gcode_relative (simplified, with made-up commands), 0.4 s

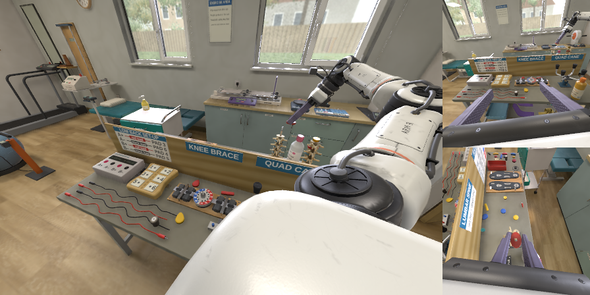R 180 -802 314, 50 0 -86, -1 -100 -1, 30. L 403 69 321, 30 -89 -35, -94 -34 6, 128. Base. Head -58 34. Camera 117 -76 596, 44 -70 -56, -85 -53 0

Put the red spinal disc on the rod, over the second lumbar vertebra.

T1 G91 G1 X-1.2 Y-1.2 Z-6.4 A0.0 B0.0 C0.0 S22.9
